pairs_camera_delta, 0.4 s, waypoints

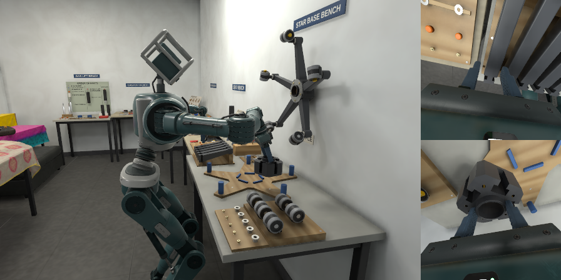R 264 78 1133, 35 90 25, -10 -23 97, 57. L -52 3 1724, 0 97 24, 20 23 -95, 42. Base. Camera 500, 0 -97 -23

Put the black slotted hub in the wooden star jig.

R: position x=-55 y=-3 z=+122 rotation rx=+0.1 ry=-5.3 rz=-1.1 grip=-10 | L: position x=+0 y=+0 z=+0
